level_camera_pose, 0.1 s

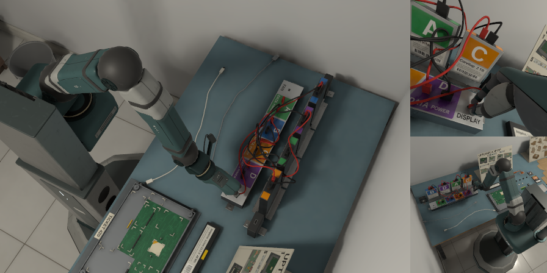R -9 1372 500, 20 97 12, 74 -7 -67, 0, tips 11 34 126, 17 50 125, 6 45 63. Base. Camera 1431, -7 89 45, 100 7 0
R498843375520597512574493433000t500500500i500500500m500500500 B500500500

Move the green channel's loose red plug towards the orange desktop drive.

Rt505518495i502487495
